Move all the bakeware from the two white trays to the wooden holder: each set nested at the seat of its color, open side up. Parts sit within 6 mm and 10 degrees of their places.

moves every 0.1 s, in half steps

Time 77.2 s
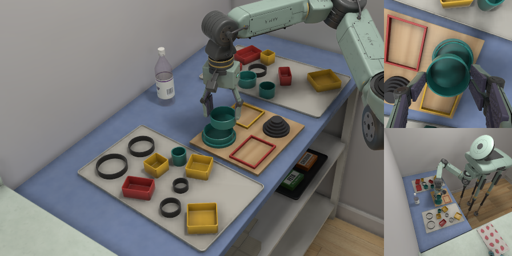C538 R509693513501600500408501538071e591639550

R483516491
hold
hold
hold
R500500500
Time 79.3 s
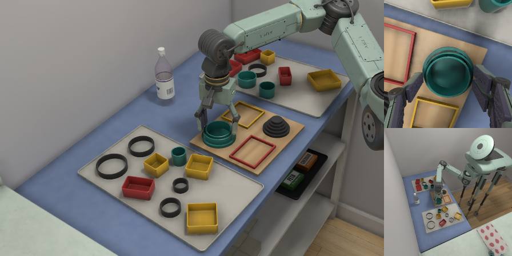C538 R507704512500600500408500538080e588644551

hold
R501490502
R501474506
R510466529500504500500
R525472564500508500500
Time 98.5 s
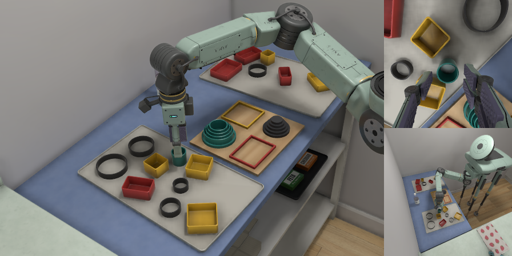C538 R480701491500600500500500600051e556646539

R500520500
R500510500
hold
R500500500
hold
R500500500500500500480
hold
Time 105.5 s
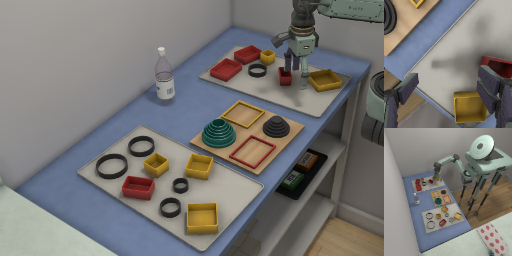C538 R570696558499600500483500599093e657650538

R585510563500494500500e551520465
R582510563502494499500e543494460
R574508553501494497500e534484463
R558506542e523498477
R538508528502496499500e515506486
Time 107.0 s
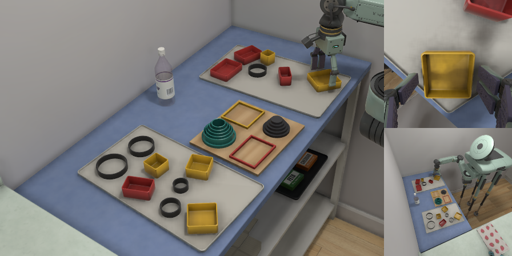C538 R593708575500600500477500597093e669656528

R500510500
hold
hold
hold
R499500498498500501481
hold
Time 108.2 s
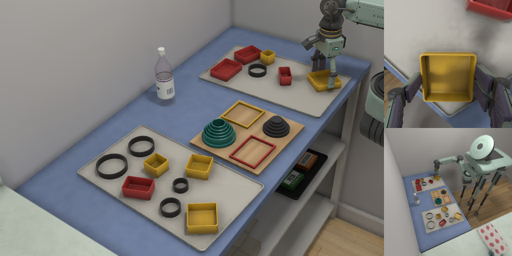C538 R593709575500600500477500597081e670657528

R501500502500500500504
hold
R500490500
R500470500
R486450492500496500500
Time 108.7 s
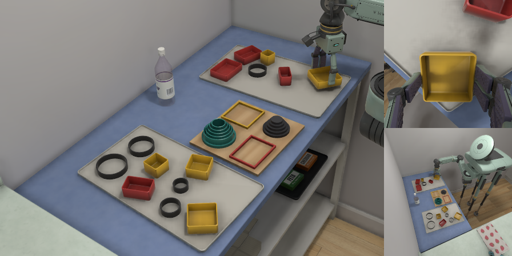C538 R592705575500600500476500597081e669655528

R461440477499488498500
R436450464499482498500
R417470452500478500500
R410490447500476500500
R405498443498474501500
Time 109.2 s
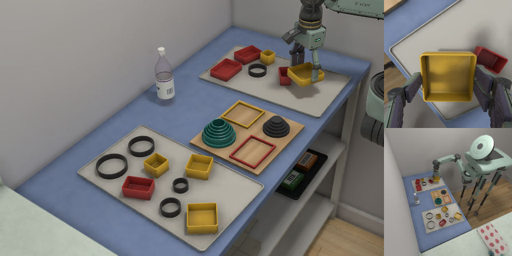C538 R572696563501600500458501591081e659648535

R403500444498474501500
R407500446501476502500
R406500445501474502500
R405500443498474501500
R406502445498476501500
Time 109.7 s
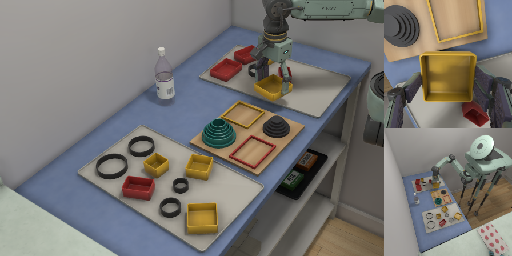C538 R546696548501600499438501578081e638645547

R407502446499476503500
R410504447501476502500
R419512451501478502500
R443520467499482503500
R471526483498488501500
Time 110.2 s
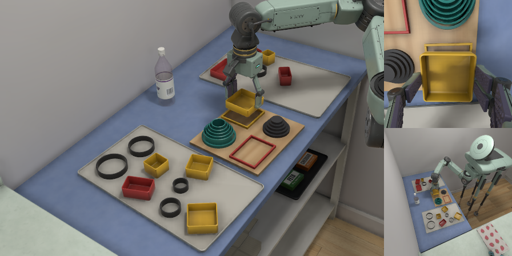C538 R526699536500600499423500564081e615645553

R492522495500494500500
hold
R500502500
hold
hold
R501508502
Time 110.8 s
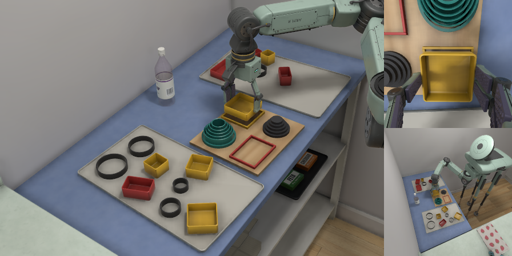C538 R525702535500600500422500563081e614646553

R501516502
R502518499
R502516499
R500514500
R500512500
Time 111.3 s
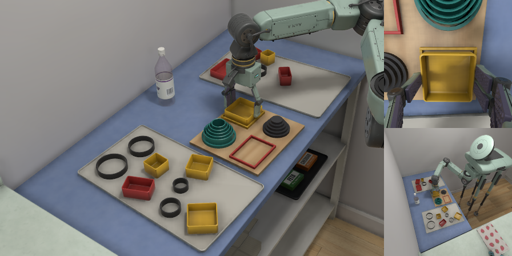C538 R526706536500600500422500563081e614648554

R500506500500498500500
hold
hold
R500500500500500500510
R500500500500500500508
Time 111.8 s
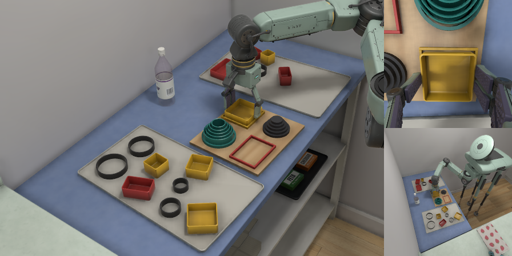C538 R526707536500600500422500562082e614649554

hold
hold
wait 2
R500496500
R500480500
R500460496501498502500
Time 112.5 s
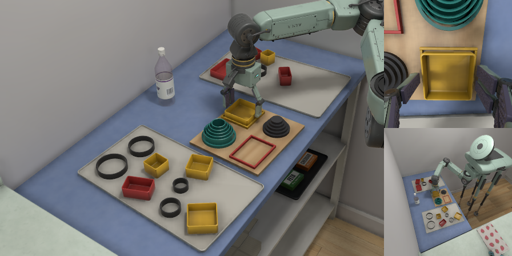C538 R526705536500600500422500562089e614648554

R492442475501490502500
R483434449500484500500
R474452422500482500500
R469478406500482500500
R467494399499480498500
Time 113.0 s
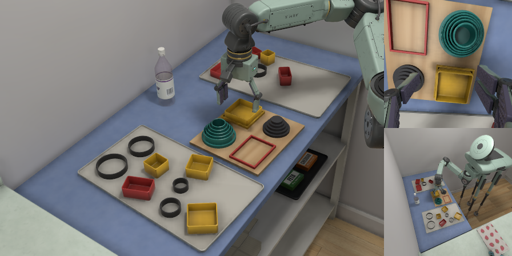C538 R521692520499600500414499551089e605640552

R467500399499480498500e418500496
R467502394500480500500e409516496
R466502397498482501500e411508488
R465502395498480501500e411494477
R465502395500480500500e410486468
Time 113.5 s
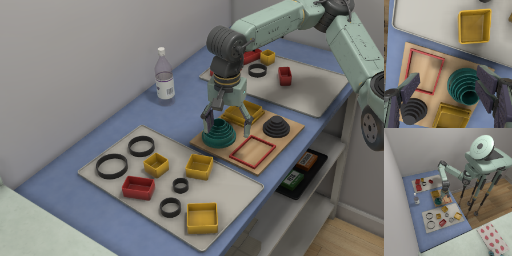C538 R512692495500600500407500536089e581640548

R466506397500480500500e408496464
R466508397498480501500e398524463
R466510397498482501500e400528458
R466510397498482501500
R468510396498480501500
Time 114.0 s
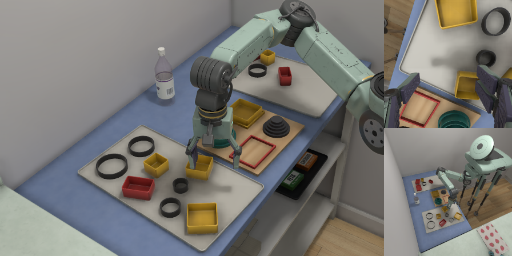C538 R502695463500600500401500517089e555642536

R468510400498480501500
R469510406500482500500
R472510419501486502500
R480506440499490503500
R487504463498492501500
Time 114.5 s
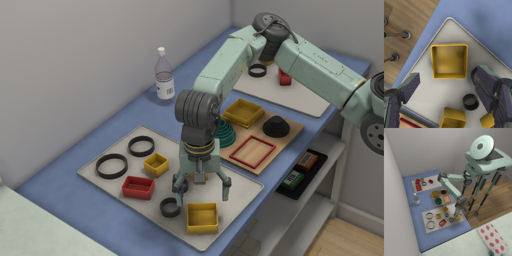C538 R495697440500600501400500502089e537642519

R494502483
hold
hold
hold
R501512502498500501493
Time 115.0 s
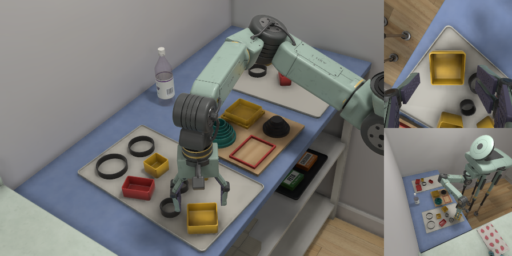C538 R494697438500600500400500500089e536642517

R501526502
R501536502
R500536500
R500528500
R501518502
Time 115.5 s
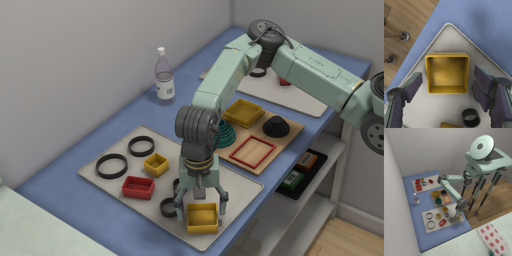C538 R494706438500600500400500500082e535646519

R500508500
hold
R500500500
hold
R500500500500500500481
hold
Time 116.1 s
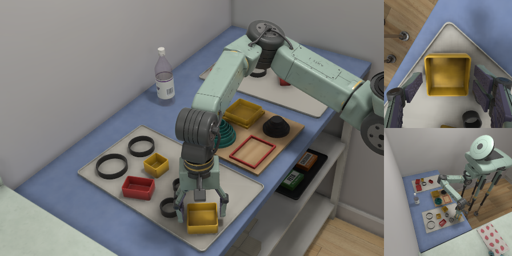C538 R494707438499600500400499500081e535647519

hold
hold
hold
hold
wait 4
R500498500
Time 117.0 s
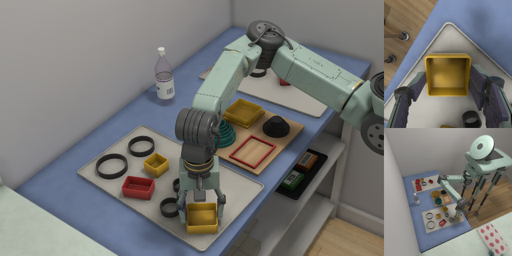C538 R494707438500600500400500500070e535647519

R500482500
R502464503
R508448525502506499500
R516442553502510499500
R524454574499514498500
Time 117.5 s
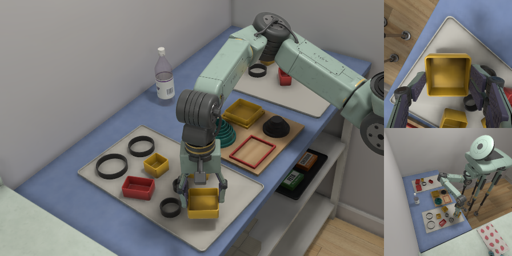C538 R496696444499600500400499504070e540642522

R530472589499518498500
R530482596502518499500
R532486595502518499500
R531486594502518499500
R531486598500518500500
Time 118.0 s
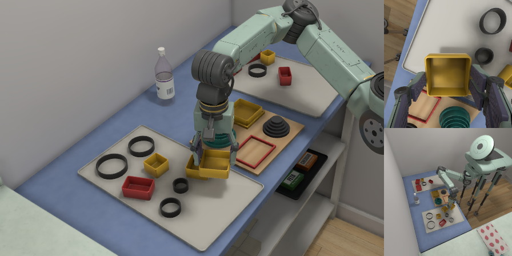C538 R504691469499600500402499521070e561641539

R532488595499518498500
R533488597501518497500
R531488598502518499500
R531492598502518499500
R530496596502518499500
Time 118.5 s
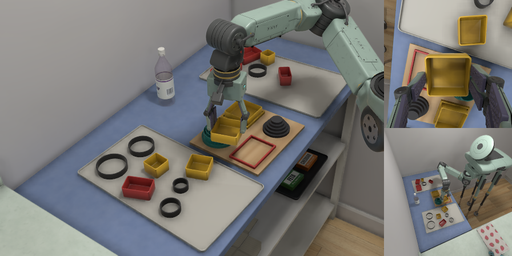C538 R513688496500600500407500537070e584644550

R531498598502518499500
R531500598500518500500
R532500600500520500500
R532502595502518499500e573490501
R530506592502518499500e567482495
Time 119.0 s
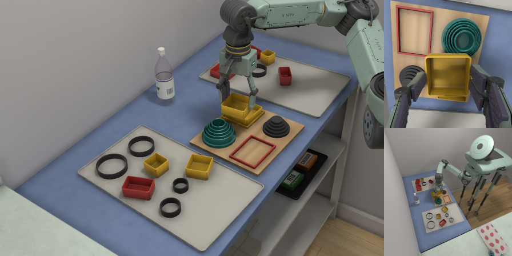C538 R522688523500600499415500553070e604647554

R527518580502516499500e553500499
R518532557500512500500e534516503
R509534530500510500500e518516503
R502528508502506499500
R500516500503504501500
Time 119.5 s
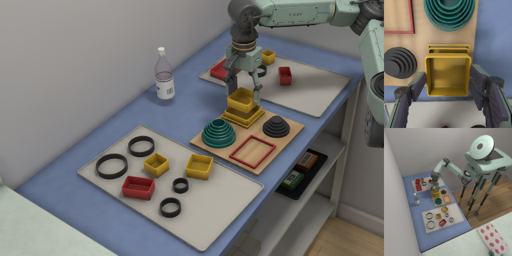C538 R526695536500600500422501562070e613649554

hold
hold
hold
R499514498
R499528498497498499500
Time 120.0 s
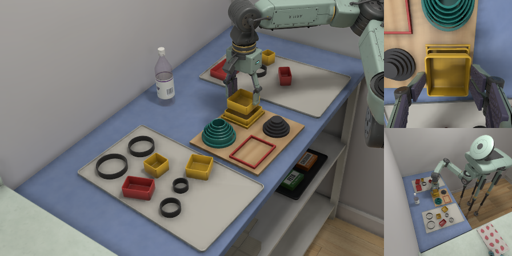C538 R526696536500600500422500563070e613649554

R499532498
R499528498
R500522500
R500516500
R500508500
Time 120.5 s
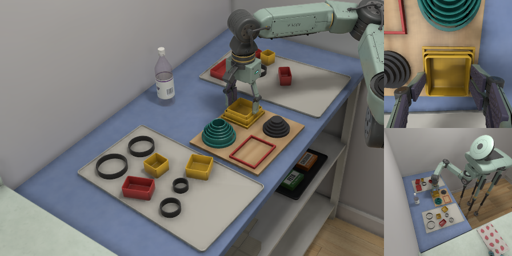C538 R526704536500600499422501562070e613653555

hold
hold
R500500500500500500510
R500500500500500500509
hold
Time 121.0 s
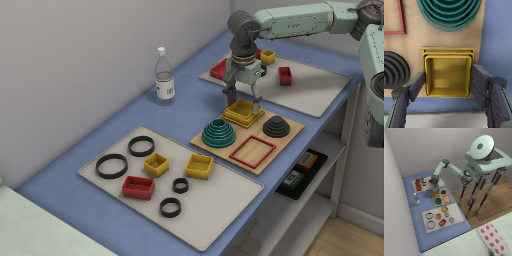C538 R526704536500600499422501562078e613653555

hold
hold
hold
R500490500502500499500
R500474500503500501500
R492458486503496501500
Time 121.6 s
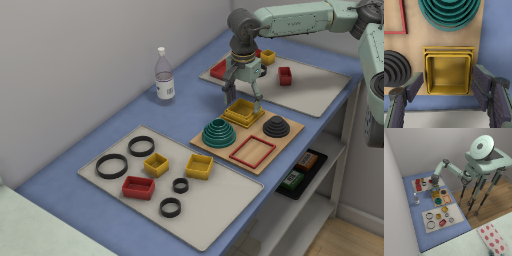C538 R526702535500600500422500562079e613652555

R476446461500490500500
R462454437500486500500
R454476420500484500500
R450494413500484500500
R445500409500484500500
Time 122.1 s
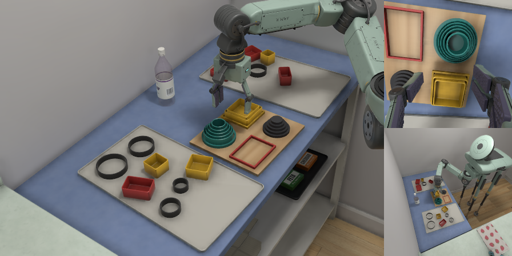C538 R516692518500600501415500552079e598645553

R445500409500484500500
R446502411498484501500
R445502409498482501500
R447500413500484500500
R451504415500484500500
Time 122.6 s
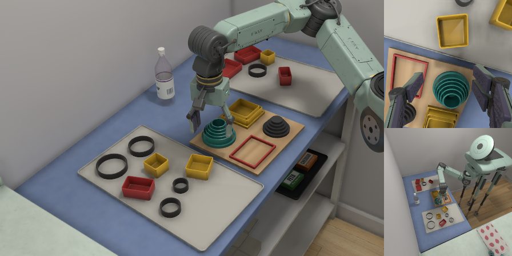C538 R502692496500600501408500539079e573642546

R458510427498486501500
R467516445498490501500
R480520467499494503500
R491516485499496503500
R498508497
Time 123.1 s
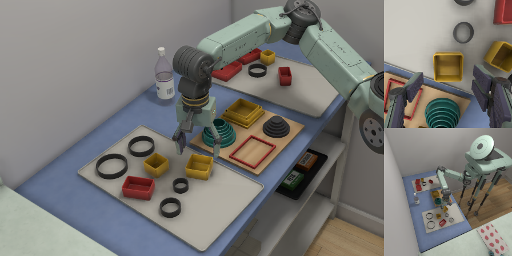C538 R493696481500600501404500530079e561643540

hold
hold
hold
R500512500499500498492
R499526498
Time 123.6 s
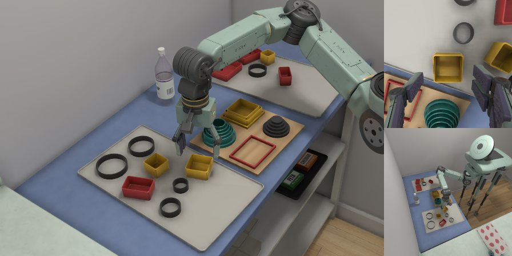C538 R493698481500600500404500530077e561643540

R499534498
R500532500
R501528502
R500520500
R500508500
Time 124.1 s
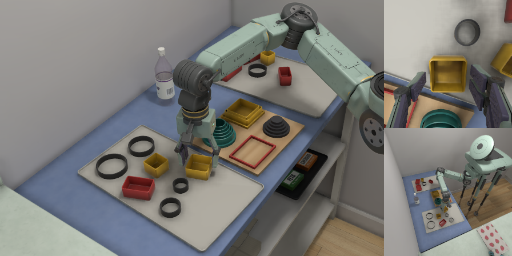C538 R493705481501600500404501529071e560647541

hold
hold
R500500500500502500481
hold
hold
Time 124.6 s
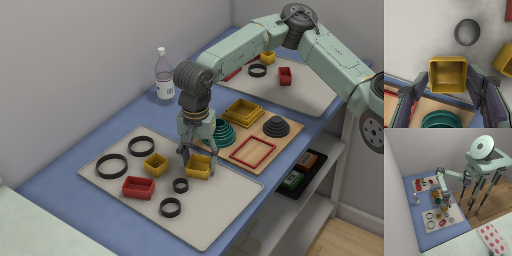C538 R493706481500600500405500530060e560647541

hold
hold
hold
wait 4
R500490500
R500474500
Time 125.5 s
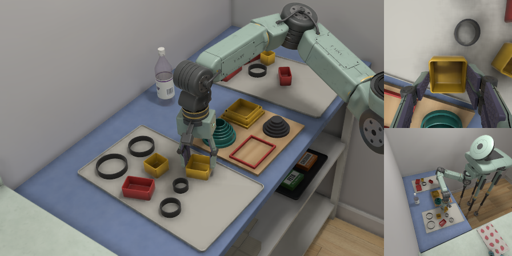C538 R493705481501600500405500530059e560647541

R502450503499502503500
R506424510499506503500
R518422529500510500500
R532442553499512498500
R544466574499514498500
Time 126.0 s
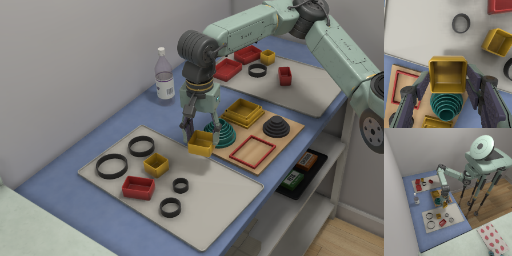C538 R497688487499600499407500537059e568640543

R551486584502514499500
R552496586502514499500
R551500588500516500500
R553500587499516498500
R554500589501516497500
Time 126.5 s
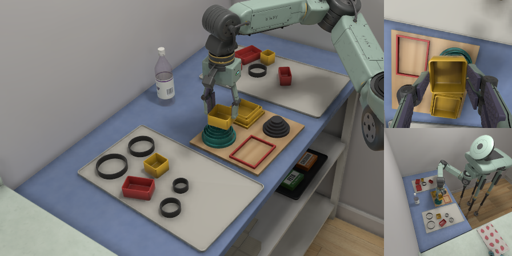C538 R511686510499600499413500550059e591642551

R554500589502514499500
R553502587502514499500
R550508582500514500500
R540518570500514500500
R528524546502510499500
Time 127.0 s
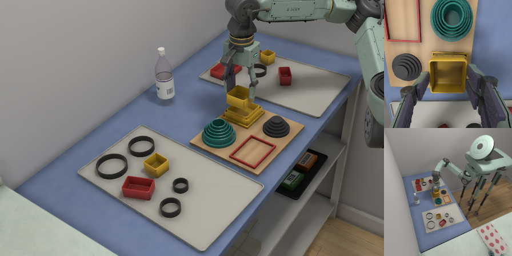C538 R524688531499600499420500560059e611647554

R512528521502506499500
R503522505
hold
R500502500
hold
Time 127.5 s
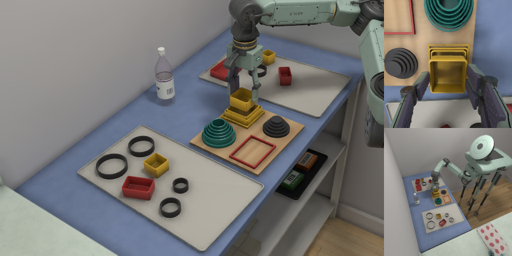C538 R526693536499600500422500563059e613649554

hold
R497516499
R496530500499500498500
R497534499
R500530500
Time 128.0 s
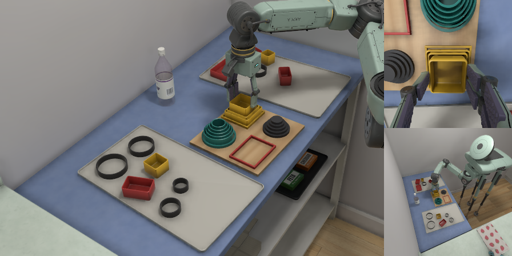C538 R526698536500600499422501563059e613651555

R500524500
R500518500
R500510500
hold
hold
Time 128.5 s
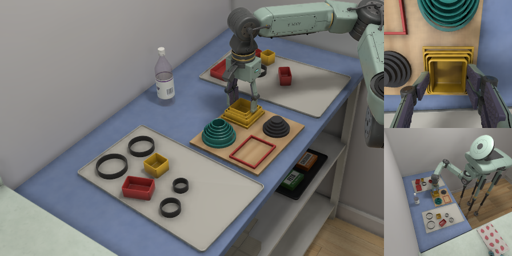C538 R526702536500600500422500563059e613653555

R500500500500500500510
R500500500500500500508
hold
hold
hold
hold
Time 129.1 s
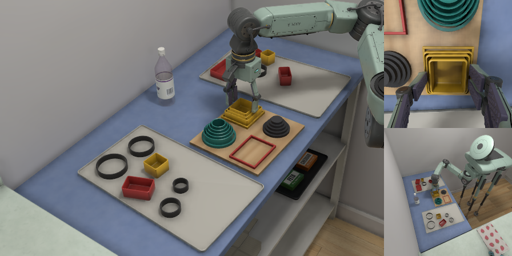C538 R526702536500600500422500563067e613653555

R500490500
R499472498
R483458487503502501500
R458456465
R436464445
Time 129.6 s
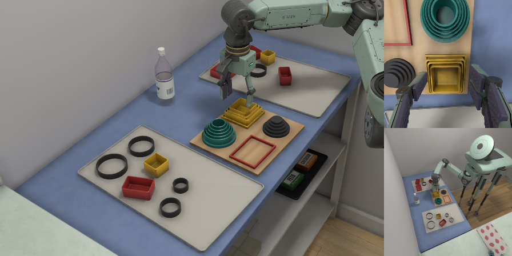C538 R521694532500600501423499564067e608648554

R426482435500502500500
R418496430
R419502432500502500500
R418500430498502501500
R418500430498502501500
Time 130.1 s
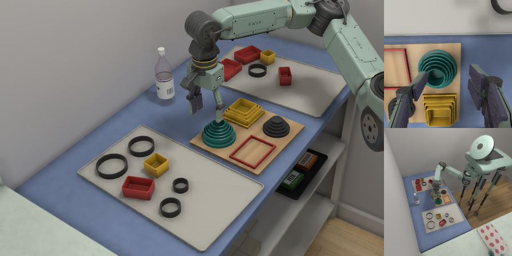C538 R500692514501600500424500565067e581643549

R421502431501502502500
R421504431501502502500
R419508432
R418512430499502503500
R425512438
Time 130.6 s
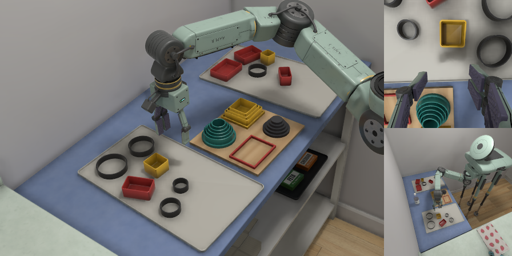C538 R478693494501600501425500566067e556642537

R433510443501502502500
R447508455500502500500
R463506469
R480504486
R492502495
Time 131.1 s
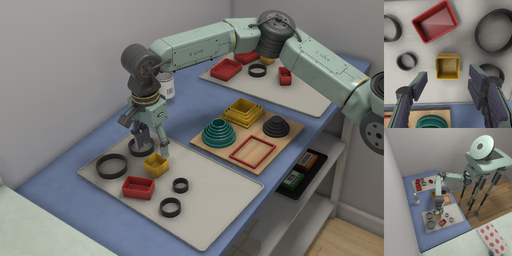C538 R465695483501600501426500567067e543644527

hold
hold
hold
R500512500499500503493
R502526499
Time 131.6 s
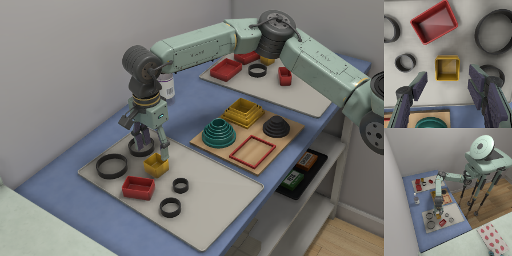C538 R465697483499600500426499567065e543645527

R502534499
R500534500
R500528500
R500520500
R500510500
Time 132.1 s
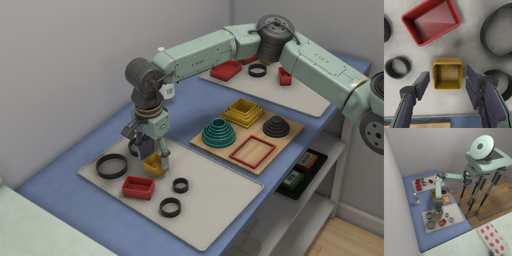C538 R465705483499600500426499567060e543648529

hold
hold
R500500500500502500481
hold
hold
hold
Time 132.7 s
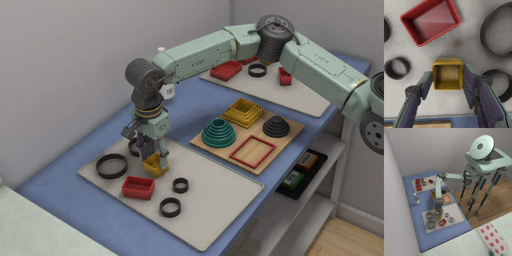C538 R465705483499600500427499568048e543648529

hold
hold
hold
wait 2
R500500500500500500504
R500496500
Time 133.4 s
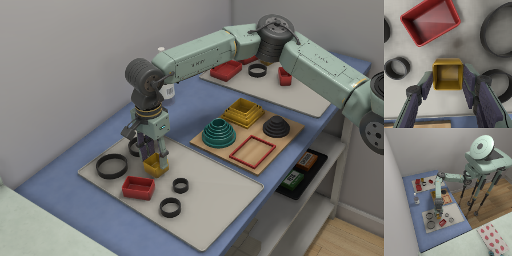C538 R465705483499600500427499568048e543648529

R500478500499500498500
R504458502
R523440519500498500500
R547434539
R566444556499498498500
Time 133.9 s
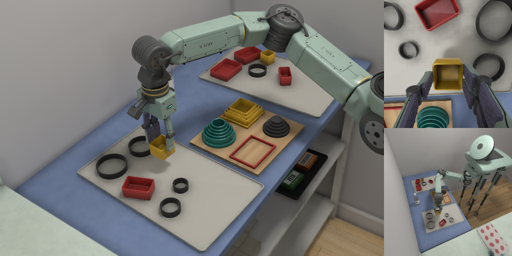C538 R472691489499600500426499567048e549643531

R578462567499498498500
R582476570499498498500
R584480573
R587488574501498497500
R588494576501496497500
